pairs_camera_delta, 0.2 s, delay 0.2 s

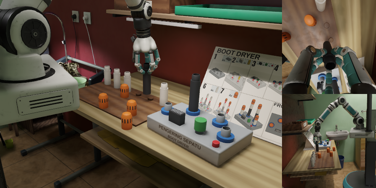R 25 -110 1162, 9 89 45, 90 11 -41, 31, tips 0 -23 146, 22 -7 147, 14 19 146, -14 19 146, -22 -8 147. Base. Camera 1254, 1 -93 -37

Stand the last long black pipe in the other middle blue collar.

position x=+59 y=+1 z=-86 rotation rx=+0.5 ry=+1.0 rz=+0.0 grip=-15 thumb thumb_x=+0 thumb_y=+14 thumb_z=-7 index index_x=-22 index_y=+7 index_z=-12 middle middle_x=-11 middle_y=-16 middle_z=-10 ring ring_x=+13 ring_y=-19 ring_z=-12 little little_x=+22 little_y=+7 little_z=-12 | base forward=+0 left=+0 turn_left=+0.0
